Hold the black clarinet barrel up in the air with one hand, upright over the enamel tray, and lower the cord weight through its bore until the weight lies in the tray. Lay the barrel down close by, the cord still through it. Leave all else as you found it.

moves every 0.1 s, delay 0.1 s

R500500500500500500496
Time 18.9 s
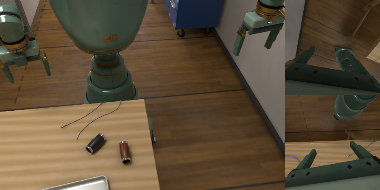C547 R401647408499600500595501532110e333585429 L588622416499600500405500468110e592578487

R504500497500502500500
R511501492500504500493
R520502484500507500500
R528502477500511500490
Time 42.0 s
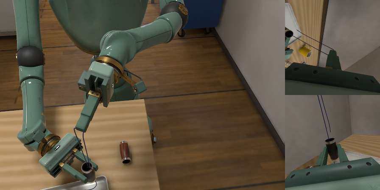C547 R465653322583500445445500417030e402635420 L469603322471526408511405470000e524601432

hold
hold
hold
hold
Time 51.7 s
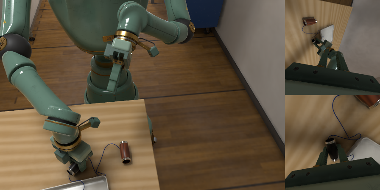C547 R449676341500600500584500445040e406608397 L479620365475558422502420440026e535626452

hold
R500498501500500500515
R500491501
R500483501
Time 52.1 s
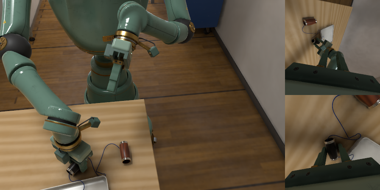C547 R449676341500600500584500445037e405608397 L479620365475558422502420440026e535626452

R500472501
R499464500
R499460500
R500462501
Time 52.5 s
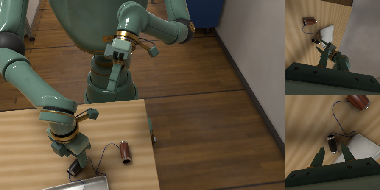C547 R449663341500600500584500445052e401604394 L479620365475558422502420440026e536626452

R500470501
R500480501
R500490500
hold
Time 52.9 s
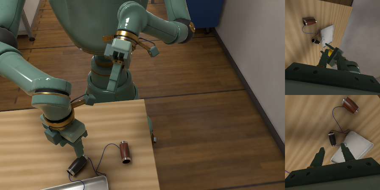C547 R449651341500600500584500445052e399600393 L479620365475558422502420440026e536626452

hold
hold
hold
hold
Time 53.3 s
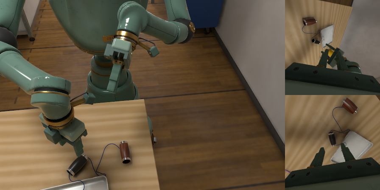C547 R449651341500600500584500445052e400600393 L479620365475558422502420440026e535626452

hold
hold
hold
hold
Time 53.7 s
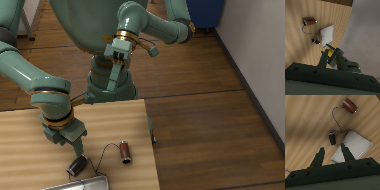C547 R449651341500600500584500445052e400600393 L479620365475558422502420440026e535626452

done
